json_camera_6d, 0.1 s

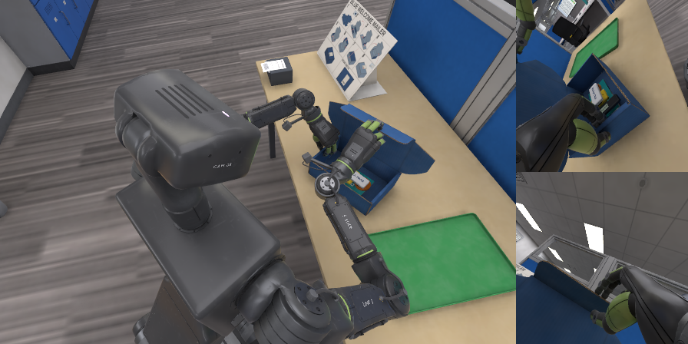R 336 -115 809, 73 -36 59, 17 -74 -66, 27, tips 15 24 124, 25 66 125, 7 66 125, -10 41 59, -22 40 53. L 247 -77 1038, 20 48 85, -66 -58 48, 3, tips 15 -37 124, 22 -55 125, 5 -55 125, -10 -43 56, -22 -42 50. Base. Camera 1664, -7 -58 -81
{"right": {"position": [0.336, -0.115, 0.809], "rotation": [-0.665, -0.575, 0.476, 0.167, -0.736, -0.656], "gripper": 0.027, "thumb": [0.015, 0.024, 0.124], "index": [0.025, 0.066, 0.125], "middle": [0.007, 0.066, 0.125], "ring": [-0.010, 0.041, 0.059], "little": [-0.022, 0.040, 0.053]}, "left": {"position": [0.247, -0.077, 1.038], "rotation": [-0.728, 0.656, -0.201, -0.656, -0.580, 0.482], "gripper": 0.003, "thumb": [0.015, -0.037, 0.124], "index": [0.022, -0.055, 0.125], "middle": [0.005, -0.055, 0.125], "ring": [-0.010, -0.043, 0.056], "little": [-0.022, -0.042, 0.050]}, "base": [0.000, 0.000, 0.000]}

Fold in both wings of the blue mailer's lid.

{"right": {"position": [0.314, -0.110, 0.784], "rotation": [-0.665, -0.573, 0.479, 0.228, -0.766, -0.600], "gripper": 0.032, "thumb": [0.015, 0.023, 0.124], "index": [0.024, 0.070, 0.125], "middle": [0.006, 0.071, 0.125], "ring": [-0.010, 0.040, 0.063], "little": [-0.021, 0.039, 0.056]}, "left": {"position": [0.247, -0.076, 1.039], "rotation": [-0.727, 0.656, -0.202, -0.657, -0.581, 0.481], "gripper": 0.000, "thumb": [0.020, -0.075, 0.104], "index": [0.019, -0.035, 0.115], "middle": [0.004, -0.036, 0.114], "ring": [-0.010, -0.043, 0.056], "little": [-0.022, -0.042, 0.050]}, "base": [0.000, 0.000, 0.000]}
